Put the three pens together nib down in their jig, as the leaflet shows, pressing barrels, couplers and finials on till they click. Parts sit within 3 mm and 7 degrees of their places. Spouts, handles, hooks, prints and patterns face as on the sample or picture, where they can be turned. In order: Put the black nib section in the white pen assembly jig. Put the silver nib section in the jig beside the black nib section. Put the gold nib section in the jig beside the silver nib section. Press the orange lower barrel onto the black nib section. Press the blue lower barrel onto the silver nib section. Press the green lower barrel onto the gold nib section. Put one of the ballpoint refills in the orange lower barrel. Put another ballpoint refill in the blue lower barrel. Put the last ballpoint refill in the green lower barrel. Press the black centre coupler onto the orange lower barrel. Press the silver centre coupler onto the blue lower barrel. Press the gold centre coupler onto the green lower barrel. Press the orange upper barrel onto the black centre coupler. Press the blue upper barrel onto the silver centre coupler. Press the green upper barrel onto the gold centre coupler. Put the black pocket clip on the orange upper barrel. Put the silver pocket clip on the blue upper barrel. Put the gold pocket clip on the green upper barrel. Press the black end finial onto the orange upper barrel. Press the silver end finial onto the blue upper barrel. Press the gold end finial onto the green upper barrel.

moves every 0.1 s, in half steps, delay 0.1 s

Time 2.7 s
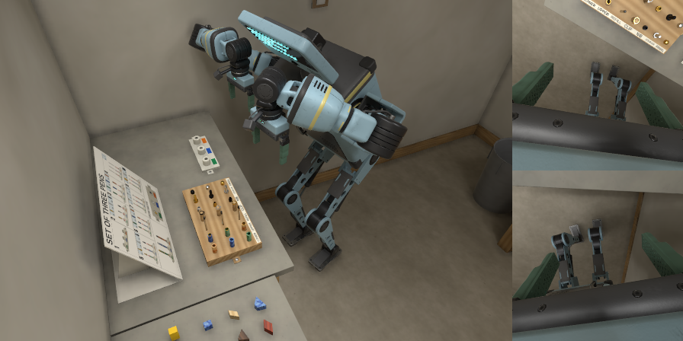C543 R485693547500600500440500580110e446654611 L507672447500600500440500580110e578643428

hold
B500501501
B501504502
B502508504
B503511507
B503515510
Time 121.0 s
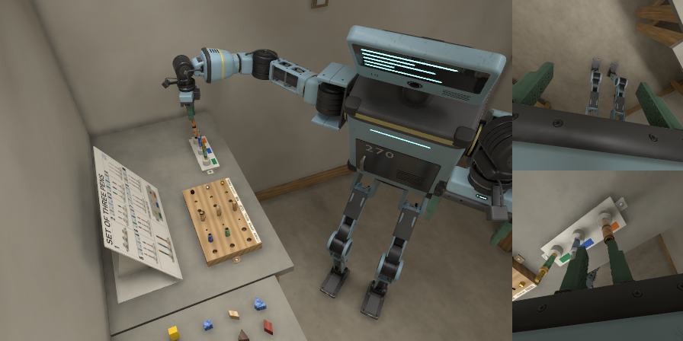C543 R434711552500600500501500600027e508665571 L599651359500600500415500553110e668631364

R521512397
R521512397
R523516398500500500500
R521516397
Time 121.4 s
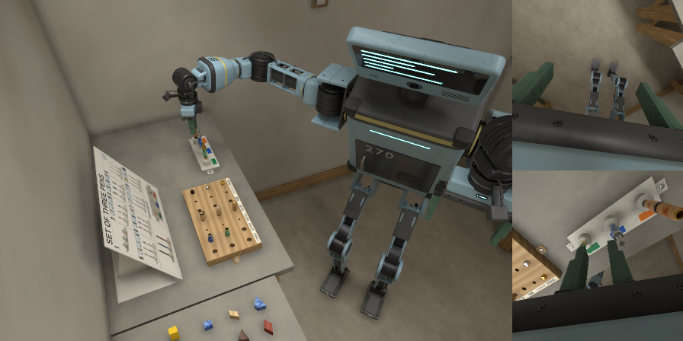C543 R439713531500600500501500600027e504665568 L599651359500600500415500553110e668631364

R521514397
R521514397
R520514399
R521514397
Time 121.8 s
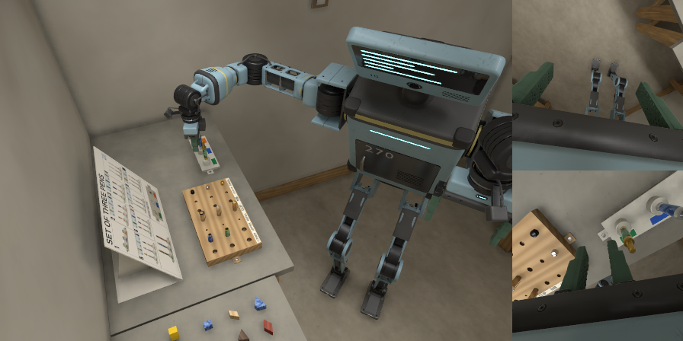C543 R443717508500600500501500600027e498665561 L599651359500600500415500553110e668631364

R521514397
R520514399
R521514397
R521514397e467498433
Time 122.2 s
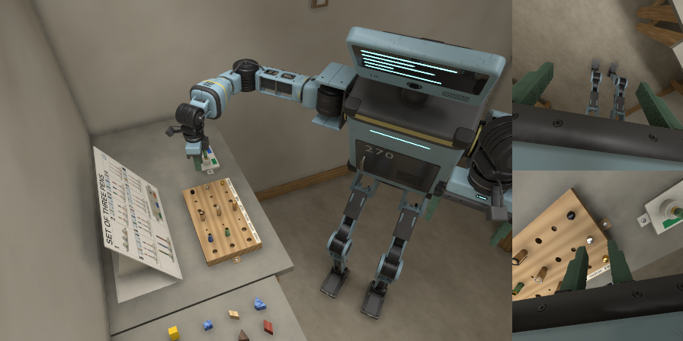C543 R447720485500600500501500600027e489665548 L599651359500600500415500553110e668631364

R521514397e467494426
R521514397
R520516399
R520514399
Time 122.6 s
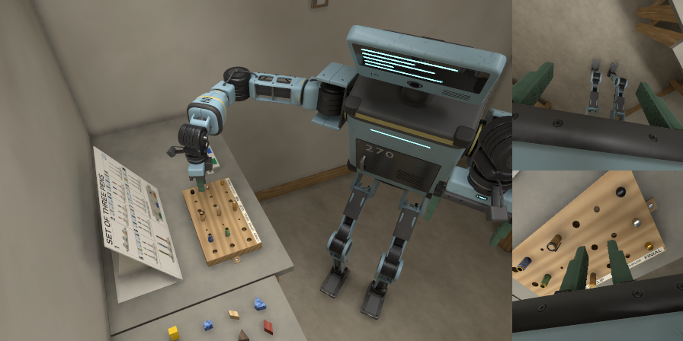C543 R452723462500600500501500600027e482664532 L599651359500600500415500553110e668631364

R523514398
R523514398
R519518401
R519520408e501502412
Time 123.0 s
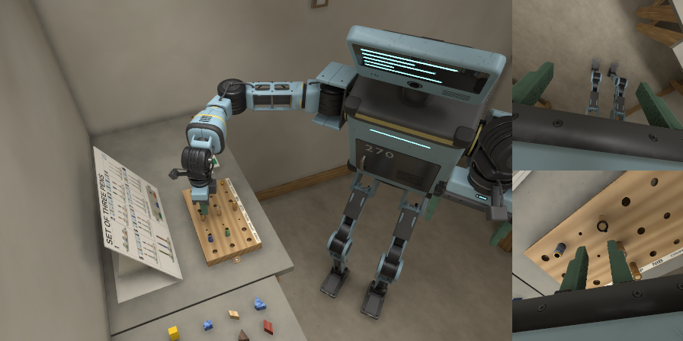C543 R456726440500600500501500600027e479666512 L599651359500600500415500553110e668631364

R514522431
R507520460
R503514484
hold
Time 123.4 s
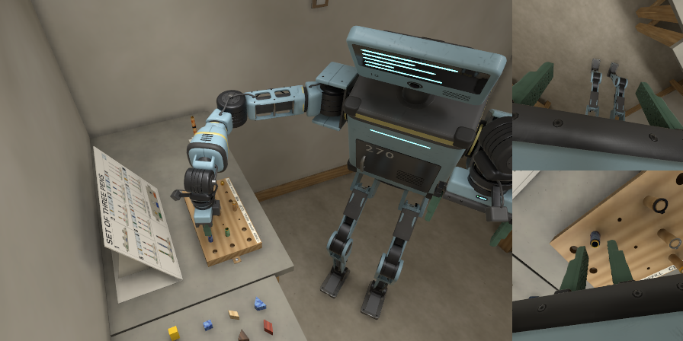C543 R459731425500600501501499600027e479667497 L599651359500600500415500553110e668631364

hold
hold
hold
R499524502
R499546502
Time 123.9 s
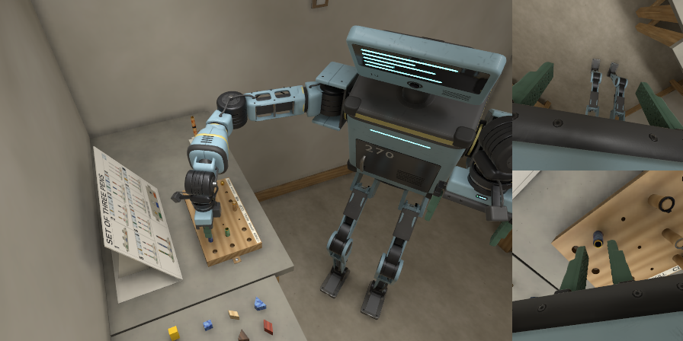C543 R459731424500600500501500600027e479667497 L599651359500600500415500553110e668631364

R499546502
R500530500
R500516500
hold
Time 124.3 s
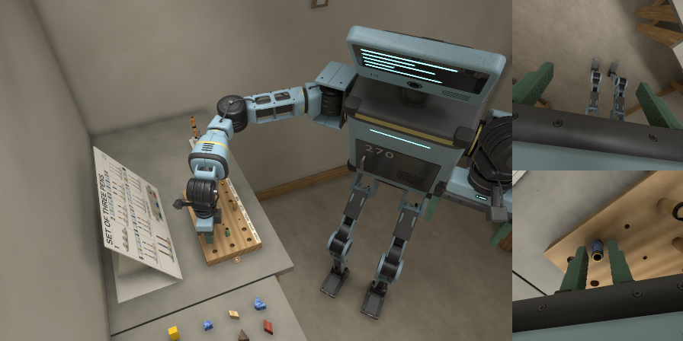C543 R459740424500600500501500600027e480670496 L599651359500600500415500553110e668631364

hold
R500500500500500500473
hold
hold
